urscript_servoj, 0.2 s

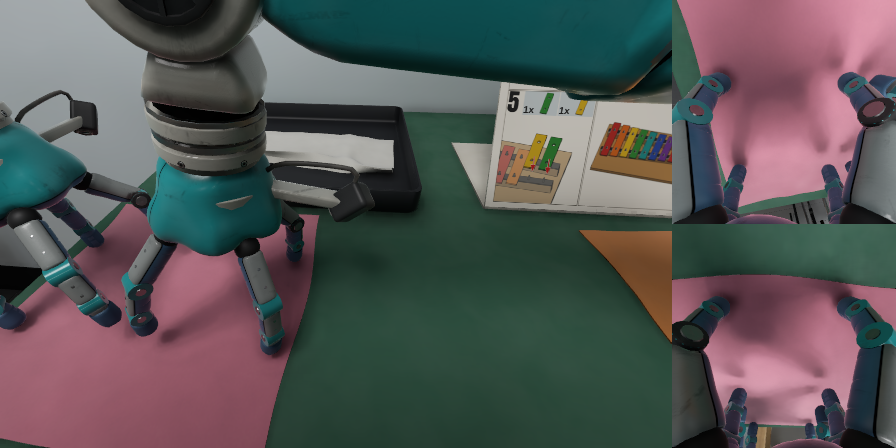R joints 67 3 -71 91 62 -87 -39, 317 109 23, 1 16 -99, -70 70 11, 118, tips 0 -66 123, 65 0 123, 0 66 123, -65 0 124. L joints 46 67 -61 131 -108 75 25, 322 233 25, 0 -18 -98, 69 -71 13, 118, tips 0 66 123, 65 0 123, 0 -66 123, -66 0 123. Torso joints 444. Base. Head 4 40. Camera 161 6 226, 76 5 -64, 7 -100 0
servoj([1.1768, 0.0607, -1.2394, 1.5947, 1.0818, -1.5247, -0.6773]) # right
rq_move(17) # right
set_thumb([0.000, -0.066, 0.123]) # right
set_index([0.065, 0.000, 0.123]) # right
set_middle([0.000, 0.066, 0.123]) # right
set_ring([-0.065, 0.000, 0.124]) # right
servoj([0.7990, 1.1656, -1.0639, 2.2811, -1.8785, 1.3153, 0.4372]) # left
rq_move(17) # left
set_thumb([0.000, 0.066, 0.123]) # left
set_index([0.065, 0.000, 0.123]) # left
set_middle([0.000, -0.066, 0.123]) # left
set_ring([-0.066, 0.000, 0.123]) # left
set_torso([0.444])
set_base([0.000, 0.000, 0.0000])
set_head([0.0699, 0.6985])

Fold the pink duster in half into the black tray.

servoj([1.1734, 0.0603, -1.2433, 1.5929, 1.0783, -1.5209, -0.6780]) # right
set_middle([0.000, 0.065, 0.123]) # right
servoj([0.7950, 1.1628, -1.0668, 2.2784, -1.8845, 1.3130, 0.4364]) # left
rq_move(18) # left
set_thumb([0.000, 0.065, 0.123]) # left
set_middle([0.000, -0.065, 0.123]) # left
set_ring([-0.065, 0.000, 0.124]) # left
set_head([0.0696, 0.7004])
